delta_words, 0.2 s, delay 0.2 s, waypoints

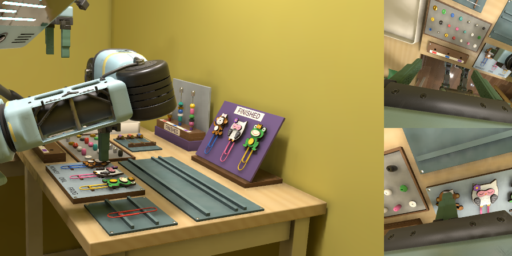R -202 321 1160, 0 100 2, 48 2 -88, 0. L -365 82 1338, 0 100 0, 57 0 -82, 110. Base. Camera 346, 1 20 98, 100 -5 0

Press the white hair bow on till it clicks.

R down 1 near 1 tipnear 1 open 1 L right 2 away 1 tipaway 0 B500500500
